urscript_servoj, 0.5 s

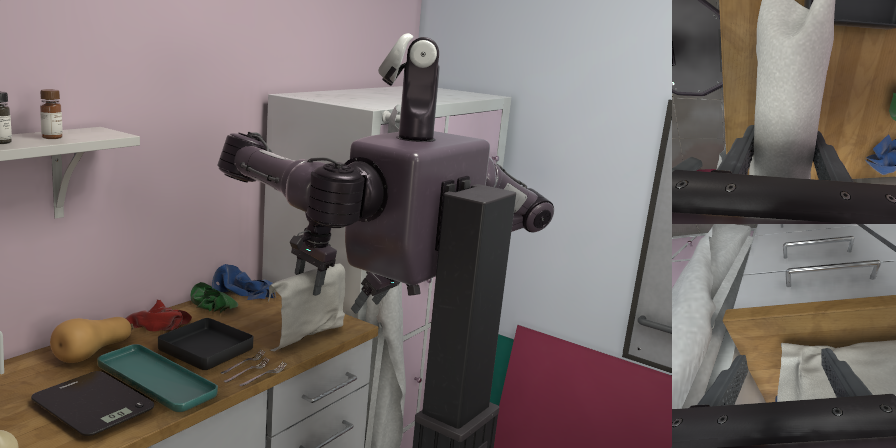R joints -36 63 -36 144 30 -62 40, 291 -203 983, 50 0 -86, 0 100 0, 80. L joints 95 -5 -108 92 -72 -5 97, 404 -93 1030, 16 0 -99, 99 0 16, 56. Torso joints 883. Base. Camera -764 1255 1708, 60 -75 -27, -77 -64 6
servoj([-0.6212, 1.0917, -0.6217, 2.5102, 0.5307, -1.0802, 0.6953]) # right
rq_move(70) # right
servoj([1.6524, -0.0888, -1.8857, 1.6021, -1.2634, -0.0945, 1.6905]) # left
rq_move(126) # left
set_torso([0.883])
set_base([0.000, 0.000, 0.0000])

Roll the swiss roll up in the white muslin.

servoj([-0.6221, 1.0932, -0.6208, 2.5119, 0.5307, -1.0814, 0.6957]) # right
servoj([1.7039, -0.0983, -1.9103, 1.6256, -1.2369, -0.0625, 1.7221]) # left
rq_move(133) # left
set_base([0.000, 0.000, 0.0001])
